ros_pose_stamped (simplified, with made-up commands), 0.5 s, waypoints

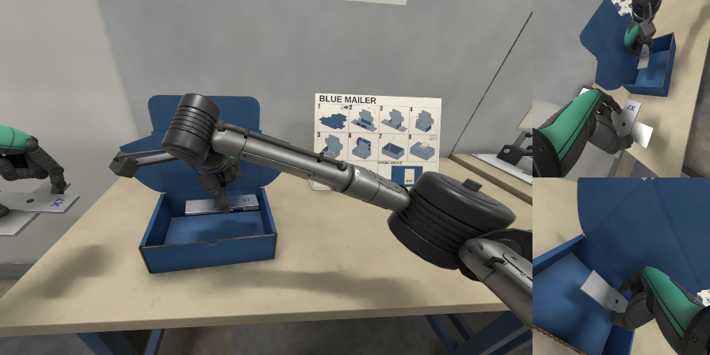R 580 4 101, 4 -25 -97, 100 9 1, 23, tips 15 18 124, 17 67 126, 7 45 62, -10 43 56, -22 42 51. L 518 281 173, 0 0 -100, -71 71 0, 30, tips 14 -16 124, 14 -76 125, 6 -45 63, -10 -43 56, -22 -41 51. Base. Camera 223 -15 379, 83 -16 -53, -16 -99 5
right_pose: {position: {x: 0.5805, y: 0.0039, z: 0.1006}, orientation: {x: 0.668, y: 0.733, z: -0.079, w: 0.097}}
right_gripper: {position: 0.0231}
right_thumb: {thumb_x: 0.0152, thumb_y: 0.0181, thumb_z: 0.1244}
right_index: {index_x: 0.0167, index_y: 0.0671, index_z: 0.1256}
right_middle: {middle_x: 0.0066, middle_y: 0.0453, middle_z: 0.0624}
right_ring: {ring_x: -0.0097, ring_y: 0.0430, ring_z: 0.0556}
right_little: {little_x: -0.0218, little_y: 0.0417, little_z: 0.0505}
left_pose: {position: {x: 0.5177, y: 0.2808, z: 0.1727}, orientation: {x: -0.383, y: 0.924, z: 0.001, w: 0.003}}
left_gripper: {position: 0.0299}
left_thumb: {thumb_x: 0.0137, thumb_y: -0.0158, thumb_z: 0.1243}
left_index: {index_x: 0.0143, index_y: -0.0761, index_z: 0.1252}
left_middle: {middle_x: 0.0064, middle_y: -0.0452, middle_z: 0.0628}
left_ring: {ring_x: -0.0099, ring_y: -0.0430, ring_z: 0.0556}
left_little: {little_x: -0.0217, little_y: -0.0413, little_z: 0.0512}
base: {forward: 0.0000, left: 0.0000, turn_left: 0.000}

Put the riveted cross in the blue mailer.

right_pose: {position: {x: 0.5814, y: 0.0021, z: 0.0277}, orientation: {x: 0.668, y: 0.734, z: -0.079, w: 0.097}}
right_gripper: {position: 0.0079}
right_thumb: {thumb_x: 0.0179, thumb_y: 0.0402, thumb_z: 0.1194}
right_index: {index_x: 0.0187, index_y: 0.0467, index_z: 0.1192}
right_middle: {middle_x: 0.0066, middle_y: 0.0454, middle_z: 0.0624}
right_ring: {ring_x: -0.0098, ring_y: 0.0424, ring_z: 0.0558}
right_little: {little_x: -0.0215, little_y: 0.0417, little_z: 0.0511}
left_pose: {position: {x: 0.5179, y: 0.2803, z: 0.1732}, orientation: {x: -0.383, y: 0.924, z: 0.001, w: 0.003}}
left_gripper: {position: 0.0149}
left_thumb: {thumb_x: 0.0152, thumb_y: -0.0386, thumb_z: 0.1194}
left_index: {index_x: 0.0176, index_y: -0.0542, index_z: 0.1202}
left_middle: {middle_x: 0.0064, middle_y: -0.0453, middle_z: 0.0627}
left_ring: {ring_x: -0.0100, ring_y: -0.0433, ring_z: 0.0552}
left_little: {little_x: -0.0213, little_y: -0.0413, little_z: 0.0513}
base: {forward: 0.0000, left: -0.0001, turn_left: 0.000}
